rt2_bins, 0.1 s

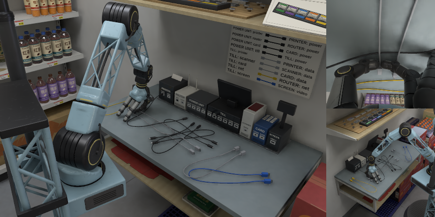R 541 496 5, -4 17 -99, -97 -24 0, 2, tips 0 -15 158, 30 125 157, 0 10 160, -30 124 157. Base. Camera -126 -818 851, 47 73 -49, 85 -53 2

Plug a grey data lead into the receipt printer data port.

0 128 128 128 128 128 128 255 128 130 127 128 128 128 128 124 125 128 125 131 128 128 128
